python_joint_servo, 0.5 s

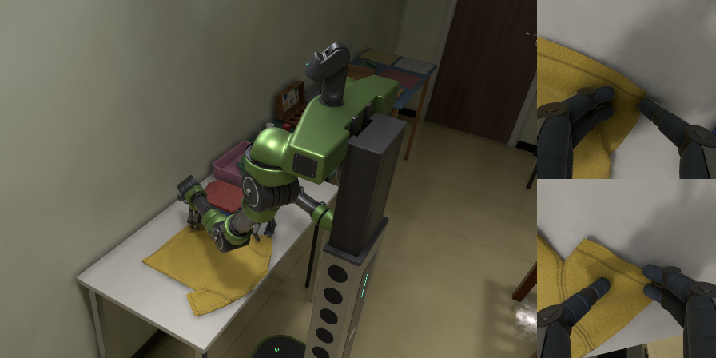R joints 13 -26 123 40 -94 96, 308 -200 18, 0 0 -100, -26 -97 0, 35, tips 0 -26 146, 12 26 147, -12 26 147. L joints -29 27 65 31 -65 125, 574 -112 18, 0 0 -100, 23 -97 0, 26, tips 0 22 146, 12 -21 147, -12 -21 147. Torso joints 629. Base. Camera -407 1178 1328, 38 -74 -55, -86 -50 8
right.servo_j([0.226, -0.456, 2.149, 0.704, -1.637, 1.675])
right.gripper.move(0.035)
right.move_thumb(0.000, -0.026, 0.146)
right.move_index(0.012, 0.026, 0.147)
right.move_middle(-0.012, 0.026, 0.147)
left.servo_j([-0.507, 0.464, 1.129, 0.546, -1.142, 2.190])
left.gripper.move(0.026)
left.move_thumb(0.000, 0.022, 0.146)
left.move_index(0.012, -0.021, 0.147)
left.move_middle(-0.012, -0.021, 0.147)
torso.move(0.629)
base.move(0.000, 0.000, 0.000)

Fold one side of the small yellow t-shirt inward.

right.servo_j([0.225, -0.455, 2.144, 0.701, -1.633, 1.674])
right.gripper.move(0.036)
right.move_thumb(0.000, -0.027, 0.146)
right.move_middle(-0.012, 0.027, 0.147)
left.servo_j([-0.508, 0.482, 1.094, 0.550, -1.127, 2.181])
left.gripper.move(0.027)
left.move_index(0.012, -0.022, 0.147)
